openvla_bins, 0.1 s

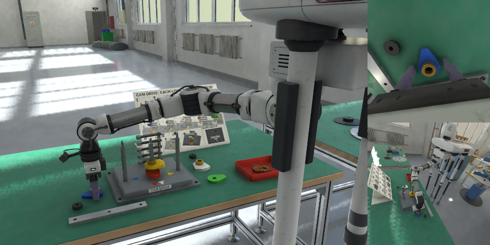R -304 235 1083, 2 96 29, -35 -27 90, 71. Base. Camera 1383, -2 -95 -30

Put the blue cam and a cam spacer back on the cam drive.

128 128 128 128 128 128 81 128 128 128
